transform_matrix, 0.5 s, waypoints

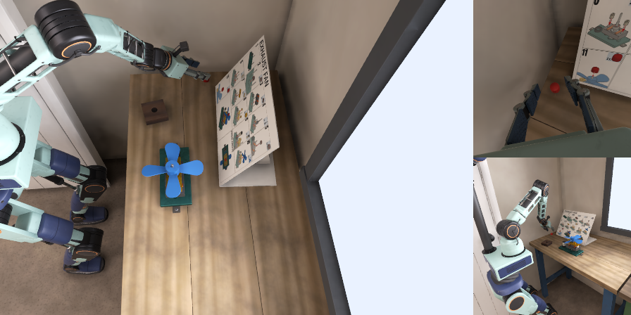R 609 350 72, 63 38 -68, 51 -86 0, 60. Base. Camera 568 -545 1058, 12 46 -88, 99 -11 8
matrix: 0.579 0.513 0.634 0.609 0.347 -0.858 0.378 0.350 0.738 0.001 -0.675 0.072; gripper: 0.060
base: 0.000 0.000 0.000

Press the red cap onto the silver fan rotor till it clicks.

matrix: 0.582 0.521 0.625 0.618 0.350 -0.854 0.386 0.355 0.734 -0.006 -0.679 0.059; gripper: 0.051
